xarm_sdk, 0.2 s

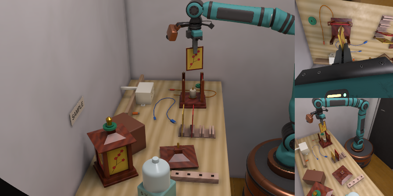R 591 -198 1119, -1 1 -100, -6 100 1, 3. Camera 984 1448 1723, -7 -88 -46, -99 10 -5
arm.set_servo_cartesian([591.5, -198.3, 1119.0, 179.5, -0.4, -176.3])
arm.set_gripper_position(20)

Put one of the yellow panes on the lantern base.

arm.set_servo_cartesian([585.7, -256.2, 1107.7, 180.2, -0.4, -187.3])
arm.set_gripper_position(0)
